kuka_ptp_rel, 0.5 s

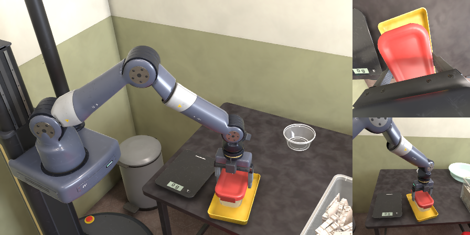R joints -29 67 61 0 53 105, 557 279 84, -1 0 -100, 97 25 -1, 97. Torso joints 491. Camera 1042 -586 1069, -51 64 -58, 82 56 -11

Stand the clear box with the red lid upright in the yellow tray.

PTP_REL {A1 0.19, A2 3.25, A3 -0.85, A4 -0.15, A5 -2.76, A6 0.42}
GRIP(110.0)
